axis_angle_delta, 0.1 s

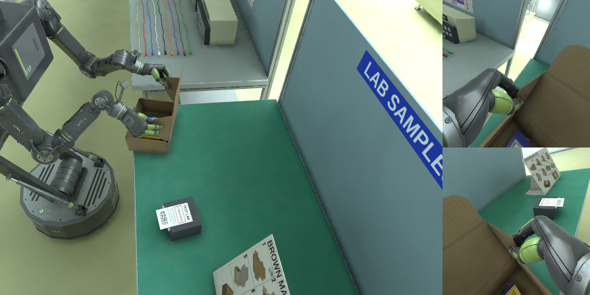R 584 -133 174, 67 41 -61, 53 -85 1, 0, tips 18 39 124, 25 53 126, 7 50 124, -10 43 56, -22 42 50. L 585 121 172, 67 -42 -62, -54 -84 -2, 0, tips 17 -41 124, 20 -55 125, 6 -52 124, -10 -42 56, -22 -42 51. Base. Camera 795 -986 1117, 3 64 -77, 99 6 10

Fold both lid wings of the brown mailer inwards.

right position: 0.3 2.7 0.0; rotation: -0.02 0.15 0.99 0.5; gripper: 0.0; thumb: -0.3 -0.1 -0.1; index: 0.0 0.1 -0.1; middle: 0.0 0.3 0.1; ring: 0.0 -0.1 0.1; little: 0.1 0.0 0.0
left position: 0.2 -2.6 -0.3; rotation: -0.66 0.65 -0.36 0.6; thumb: -0.2 0.1 0.0; index: 0.2 -0.1 0.0; middle: 0.0 -0.3 0.1; ring: 0.0 0.0 0.0; little: 0.1 0.1 0.1
base: 0.0 0.0 0.0
